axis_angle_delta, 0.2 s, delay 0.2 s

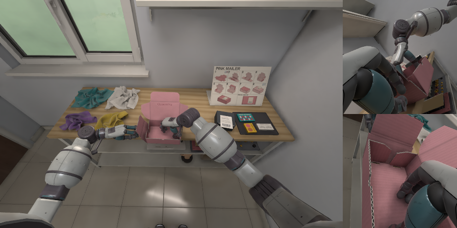R 591 24 783, -1 0 -100, 55 84 0, 57, tips 21 20 153, 29 97 154, 6 97 154. L 545 236 818, 23 -64 -73, -17 71 -68, 5, tips 23 -47 149, 30 -70 151, 6 -76 152. Base. Head 1 50. Camera 139 1 1515, 64 1 -76, 2 -100 0

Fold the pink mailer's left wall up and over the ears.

right position: -0.1 -0.2 -1.4; rotation: -0.90 0.44 0.00 2.2; gripper: 6.0; thumb: 0.0 0.0 0.1; index: 0.0 0.5 0.1; middle: 0.0 0.1 0.0
left position: 2.3 -4.4 2.0; rotation: -0.12 0.25 -0.96 10.5; gripper: 3.2; thumb: -0.2 1.4 0.4; index: 0.0 -1.3 0.4; middle: 0.0 -1.1 0.4
base: 0.0 0.0 0.0
